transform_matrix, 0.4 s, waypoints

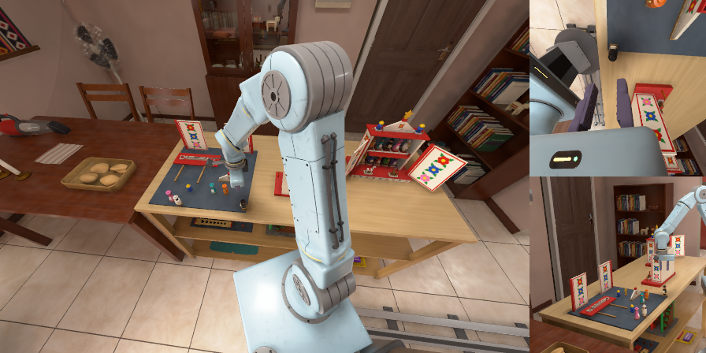R 453 118 190, 0 3 -100, 99 -16 -1, 29. Base. Head -19 49. Camera 13 159 710, 62 -21 -76, -32 -95 0
matrix: 0.158 0.987 -0.003 0.453 0.987 -0.158 0.029 0.118 0.028 -0.007 -1.000 0.190; gripper: 0.029
base: 0.000 0.000 0.000
head: -0.331 0.857

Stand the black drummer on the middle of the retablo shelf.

matrix: 0.124 0.992 0.004 0.454 0.992 -0.124 -0.001 0.121 -0.001 0.004 -1.000 0.094
